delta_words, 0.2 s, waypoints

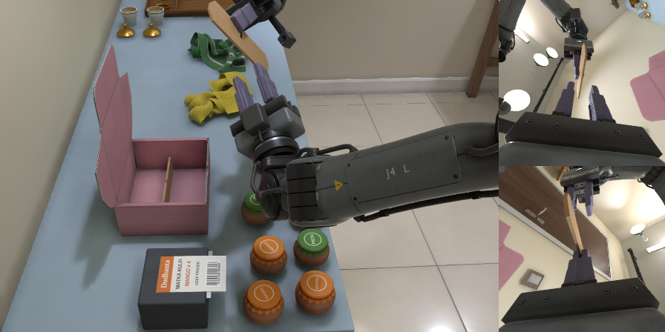R -20 346 798, -28 -11 -95, 79 -59 -17, 3. L 7 393 696, -25 -34 91, -81 59 0, 30. Base. Camera 754, 1 63 77, 100 -1 0

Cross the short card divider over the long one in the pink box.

R left 4 up 11 near 5 tipnear 3 cw 1 tipright 1 close 2 L left 6 up 5 away 2 tipaway 8 cw 2 tipright 2 B500500500
